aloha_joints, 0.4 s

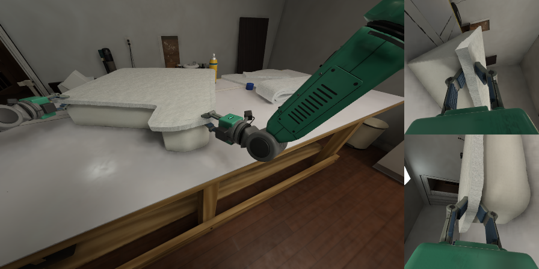R joints 138 3 26 126 -22 61 -102, 532 -12 131, 74 66 -13, -10 -9 -99, 8. L joints 123 70 38 86 -57 11 -109, 692 592 131, 99 -8 -15, 15 -1 99, 10. Torso joints 219. Base. Camera 129 3 376, 79 -1 -61, -1 -100 0
[2.153, 1.217, 0.663, 1.492, -0.991, 0.199, -1.901, 0.09, 2.401, 0.046, 0.452, 2.197, -0.388, 1.067, -1.777, 0.07, 0.219, 0.000, 0.000, 0.000]

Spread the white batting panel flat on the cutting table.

[2.170, 1.216, 0.657, 1.490, -0.985, 0.186, -1.903, 0.00, 2.419, 0.051, 0.455, 2.195, -0.386, 1.043, -1.767, 0.00, 0.219, 0.000, 0.000, 0.000]
